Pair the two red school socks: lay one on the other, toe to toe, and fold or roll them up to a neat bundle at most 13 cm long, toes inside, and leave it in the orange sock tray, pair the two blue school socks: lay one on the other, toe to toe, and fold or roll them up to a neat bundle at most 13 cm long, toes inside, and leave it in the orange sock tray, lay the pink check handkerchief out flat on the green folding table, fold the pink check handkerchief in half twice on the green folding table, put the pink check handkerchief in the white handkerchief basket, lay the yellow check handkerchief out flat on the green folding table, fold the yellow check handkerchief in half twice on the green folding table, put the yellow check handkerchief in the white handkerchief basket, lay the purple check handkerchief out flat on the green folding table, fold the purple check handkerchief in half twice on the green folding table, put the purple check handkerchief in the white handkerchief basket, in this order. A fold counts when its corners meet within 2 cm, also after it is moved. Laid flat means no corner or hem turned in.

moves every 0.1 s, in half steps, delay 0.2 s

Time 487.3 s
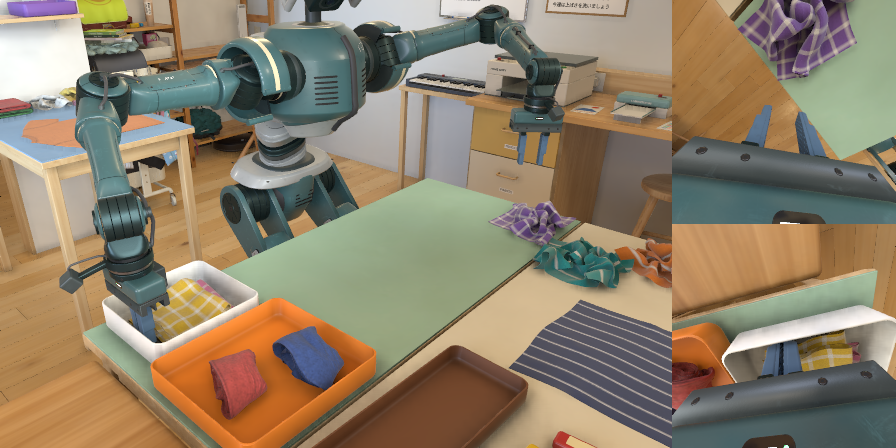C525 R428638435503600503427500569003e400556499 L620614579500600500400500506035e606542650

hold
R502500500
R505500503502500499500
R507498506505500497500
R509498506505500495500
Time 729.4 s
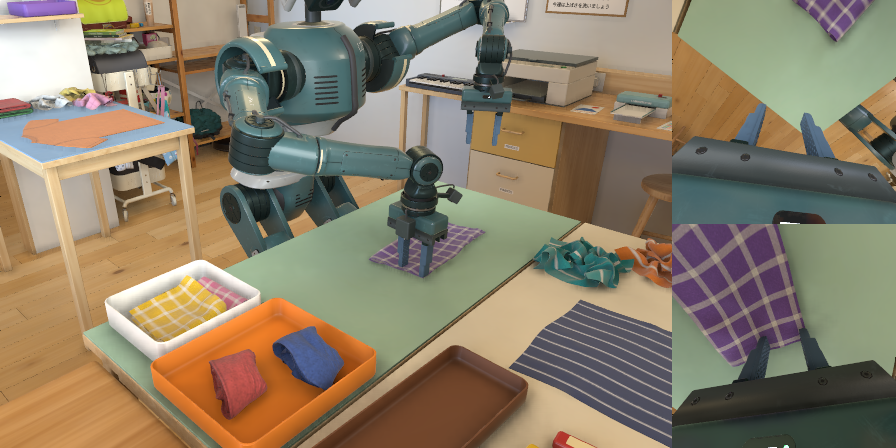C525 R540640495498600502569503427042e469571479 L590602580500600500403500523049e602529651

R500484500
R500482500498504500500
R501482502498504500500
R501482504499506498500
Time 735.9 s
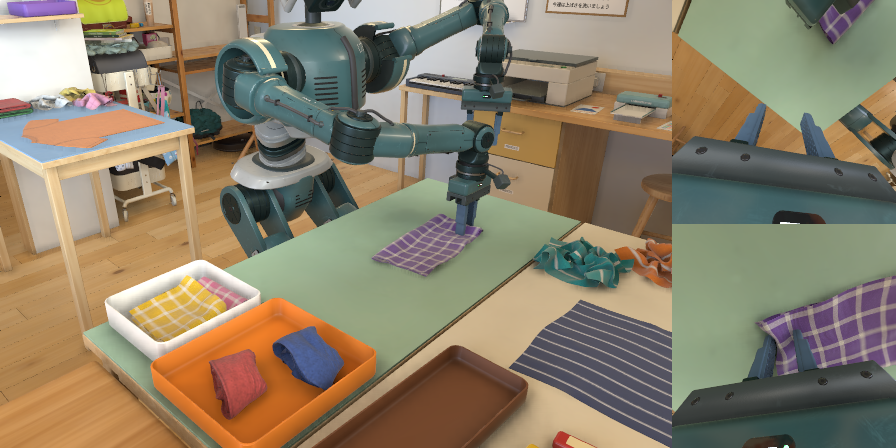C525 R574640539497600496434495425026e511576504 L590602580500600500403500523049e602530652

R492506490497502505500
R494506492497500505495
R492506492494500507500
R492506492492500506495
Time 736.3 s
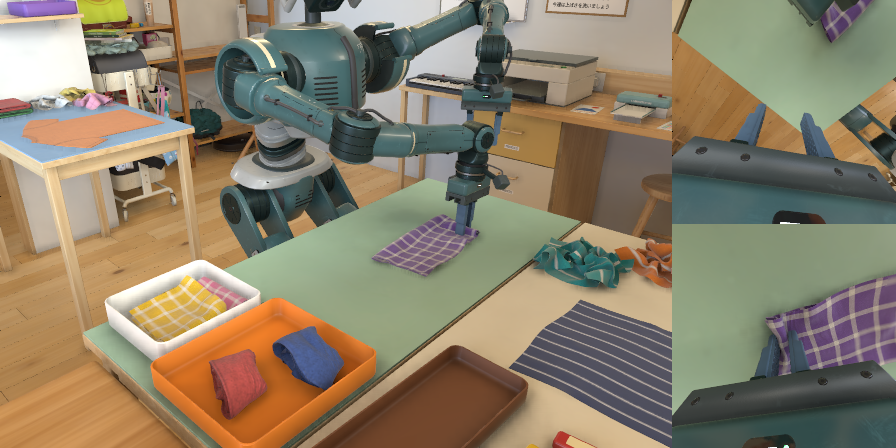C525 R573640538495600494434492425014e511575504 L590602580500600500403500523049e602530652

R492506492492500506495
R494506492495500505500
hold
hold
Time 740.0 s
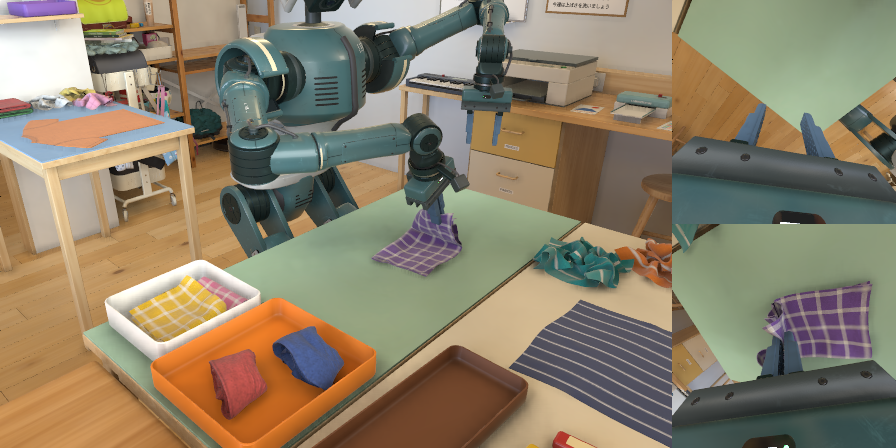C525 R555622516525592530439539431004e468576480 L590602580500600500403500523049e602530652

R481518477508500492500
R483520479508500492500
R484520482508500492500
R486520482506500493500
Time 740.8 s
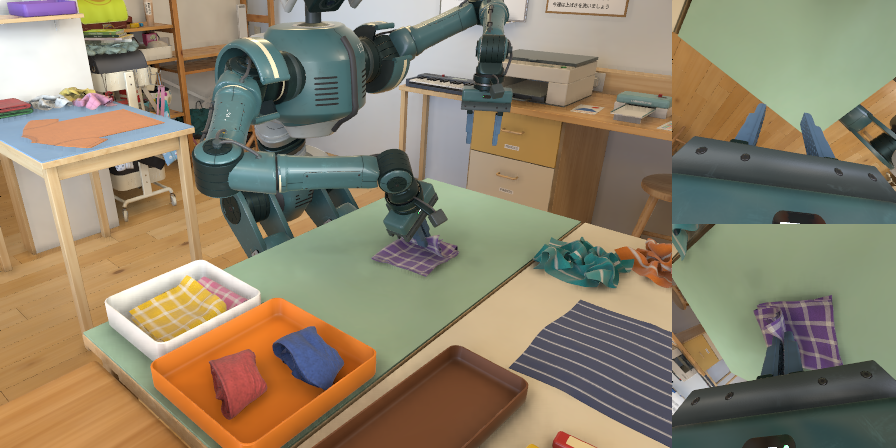C525 R547631506536584541444554437004e453581479 L590602580500600500403500523049e602530652

R494512492503500497500
R495510495
R499506498
hold
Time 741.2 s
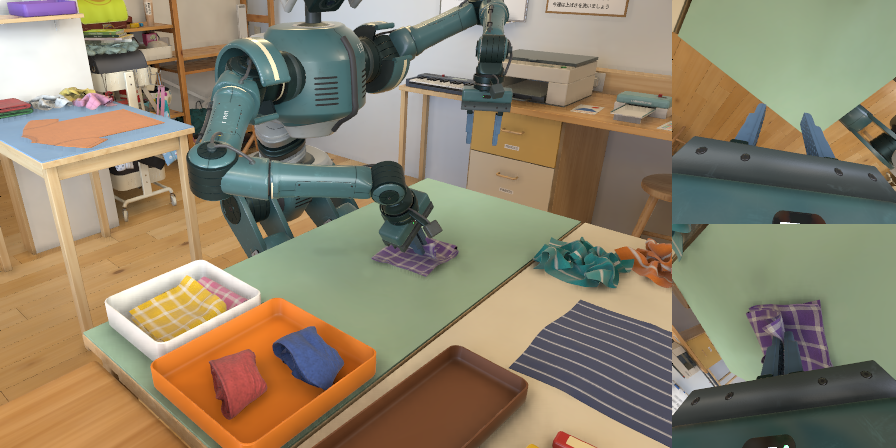C525 R545634505538582543446557438004e450583480 L590602580500600500403500523049e602530652

hold
hold
R499504498
R495508495
R494510492
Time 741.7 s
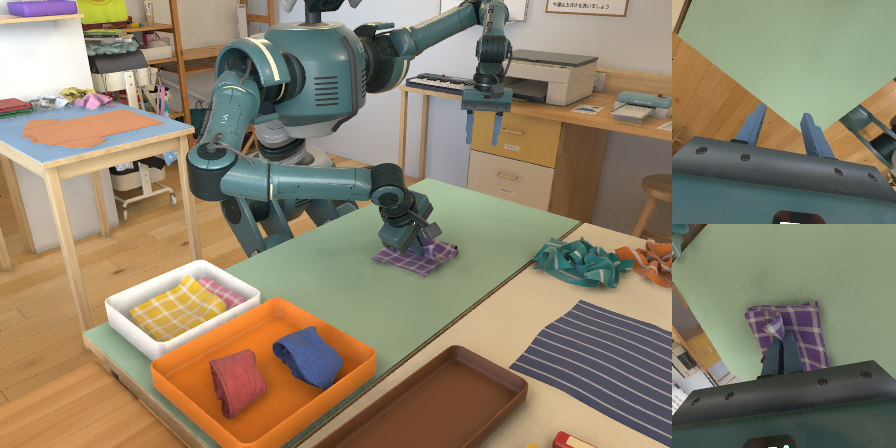C525 R545634504537582543446557438004e450583480 L590602580500600500403500523049e602530652

R494508490
R496508491
R496508491500500500505
hold
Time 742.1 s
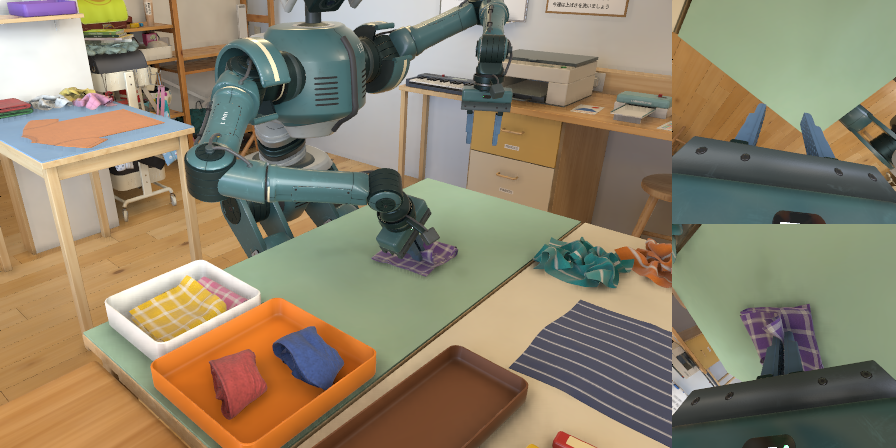C525 R544636503537582543446557438004e449583480 L590602580500600500403500523049e602530652

R499498498502500500507
hold
R500496500500500500507
hold
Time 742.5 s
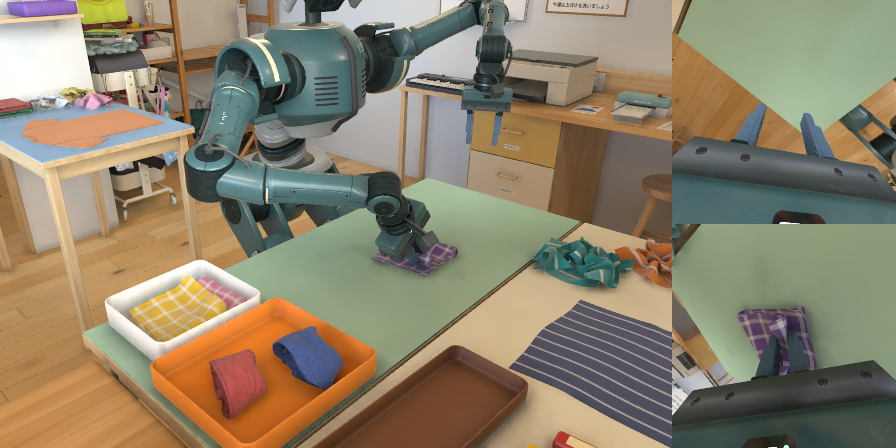C525 R544637502537582544446557439013e448584480 L590602580500600500403500523049e602530652

R500496500500500500506
hold
R500498500
R500498500
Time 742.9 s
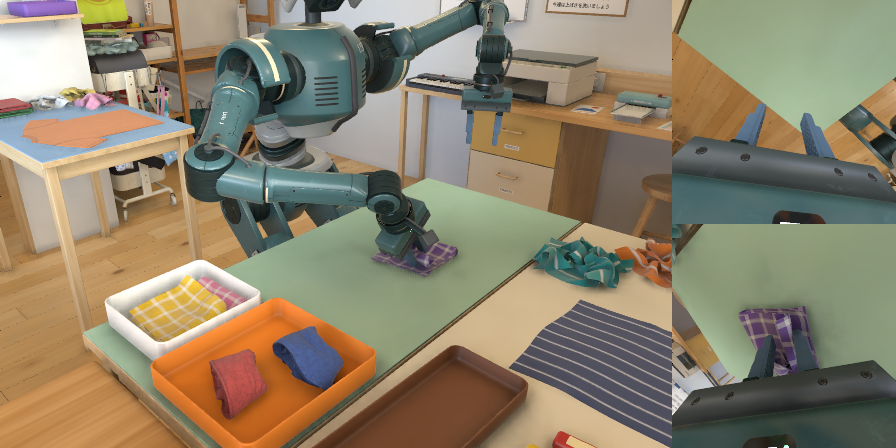C525 R544636502537582544446557439026e448583480 L590602580500600500403500523049e602530652

hold
hold
hold
R492494492498500500500
R485488484498500501503
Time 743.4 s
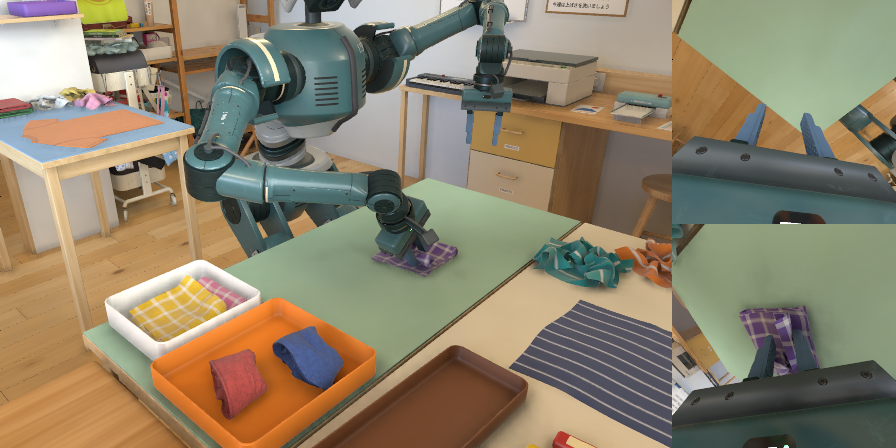C525 R544636502537582544446557439026e448583480 L590602580500600500403500523049e602530652

R484484482495500505500
R487482484492500506500
R492484490489500510500
R495484495487500511500
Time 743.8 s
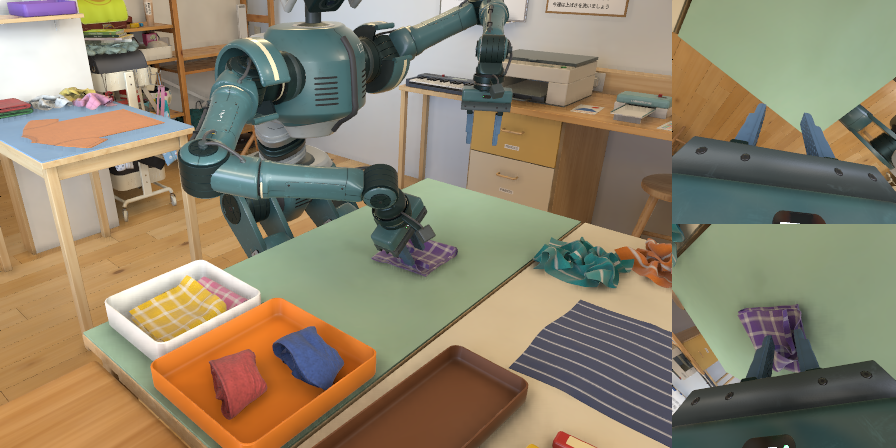C525 R541633498536584541445554437029e446581480 L590602580500600500403500523049e602530652

R498484500486500513500
R498486500486500513500
R500488500486500513500
R500488500486500513500
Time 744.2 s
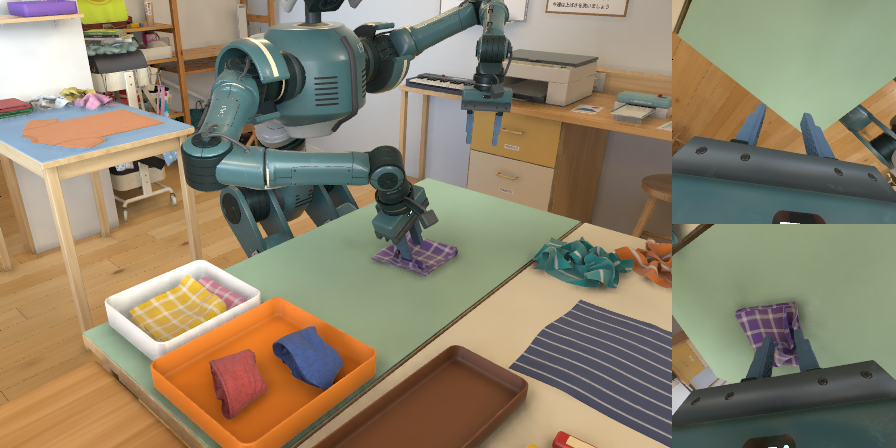C525 R540630497529589534441545433029e448578479 L590602580500600500403500523049e602530652

R500490500487500511500
R500492500487498511500
R500494500489500510500
R500496500492500506500
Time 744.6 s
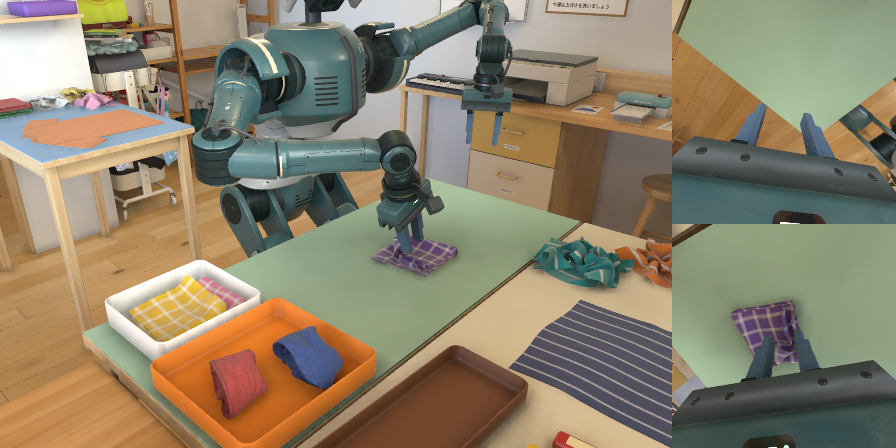C525 R540627497520595523437530429029e453575478 L590602580500600500403500523049e602530652

R500500500497500503500
R500500500
hold
hold
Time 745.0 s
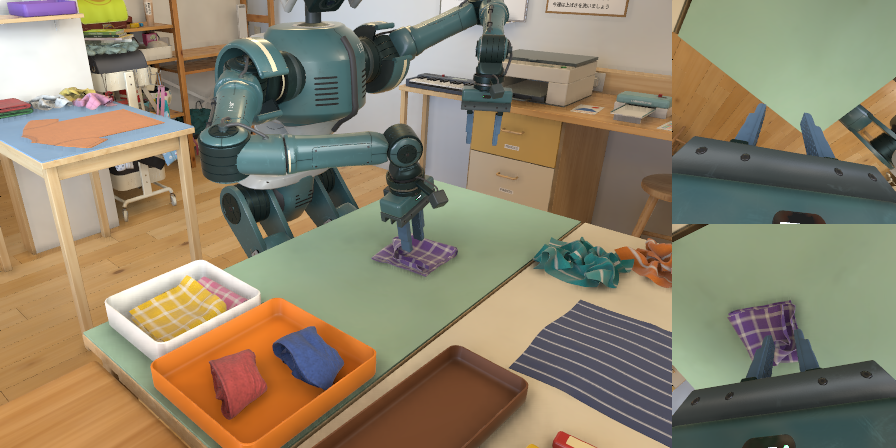C525 R540627497516597518436524427029e456574478 L590602580500600500403500523049e602530652

R503500503498500501500e506492500
R506500508495500503496
R510500511495500505500
R509502513492500508491
R511504515492500508500
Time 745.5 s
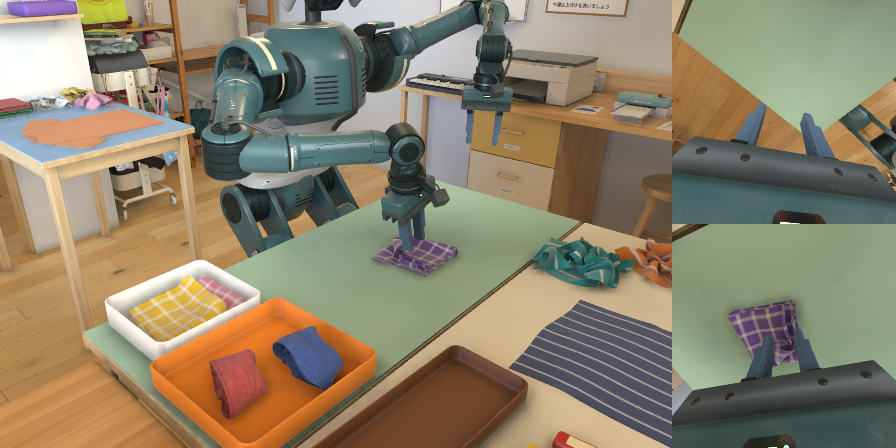C525 R541626498515597517435522427029e458573478 L590602580500600500403500523049e602529651

R512504519490500508486
R512504517489500510500
R510506517489498510493
R510508517489498510500
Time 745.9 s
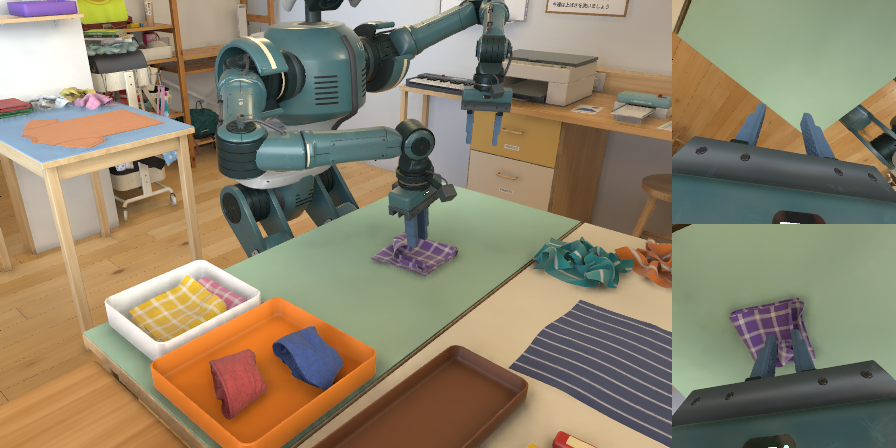C525 R543627501510599512434515426022e464573478 L590602580500600500403500523049e602529651

R510508519492500508500
R510510519492500506500
R510514519495500505496
R508520518
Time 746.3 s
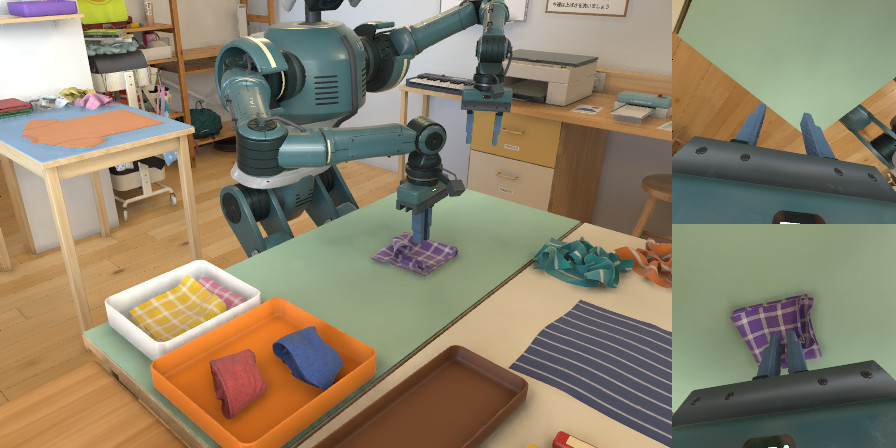C525 R545629505502600503434504425010e472573480 L590602580500600500403500523049e602529651

R506528518500500502495
R503530513
R500526508
R498520501
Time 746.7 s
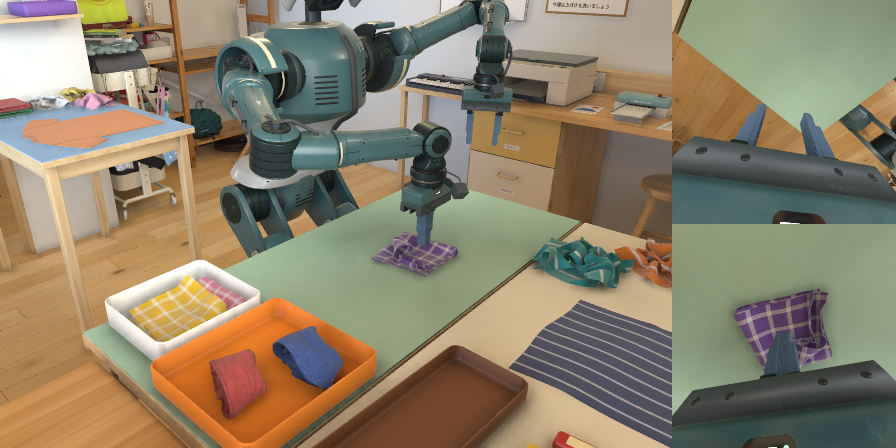C525 R547633509500600500434500425000e477574482 L590602580500600500403500523049e602529651

R494516499
R492510498
R490502499
R485498500
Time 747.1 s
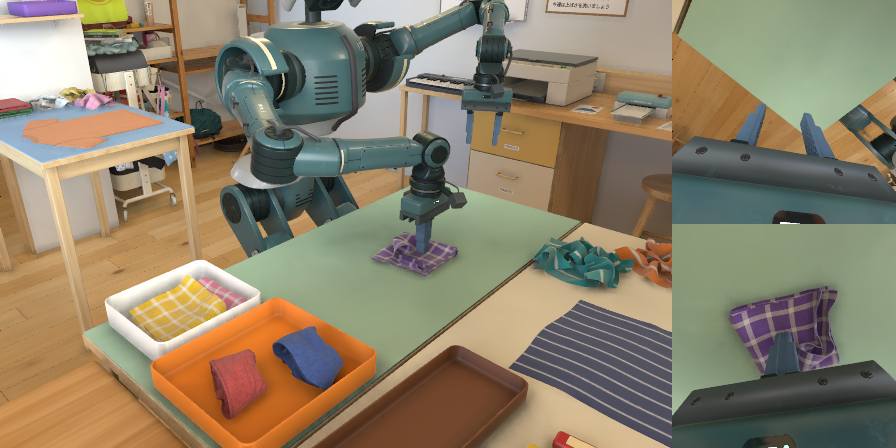C525 R546638510500600500434500425000e477577482 L590602580500600500403500523049e602529651

R482498499
R480498499
R477498500
R477496500
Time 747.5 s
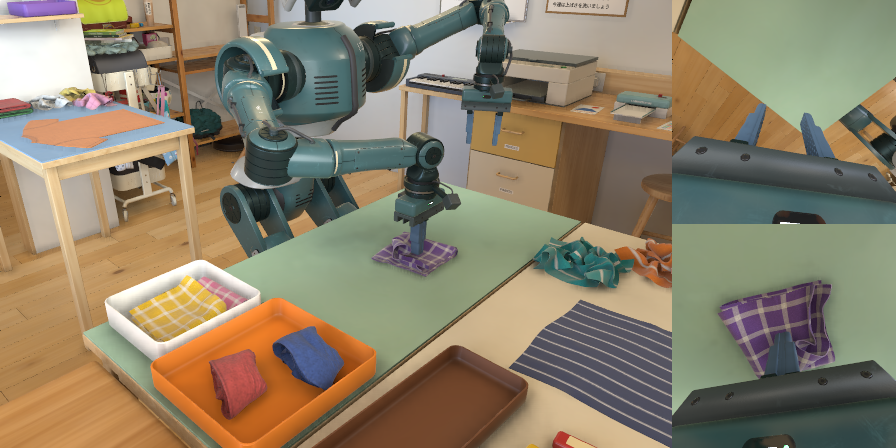C525 R543638510500600500434500425000e474577481 L590602580500600500403500523049e602529651

R477494500
R480494499
R479494501
R477494500
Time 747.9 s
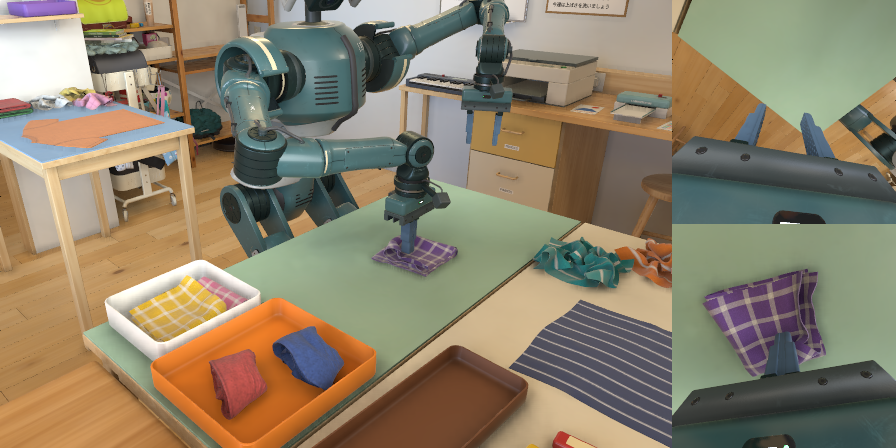C525 R539637510500600500434500425000e470576480 L590602580500600500403500523049e602529651

R478496498
R478496498
R478498498
R476498498
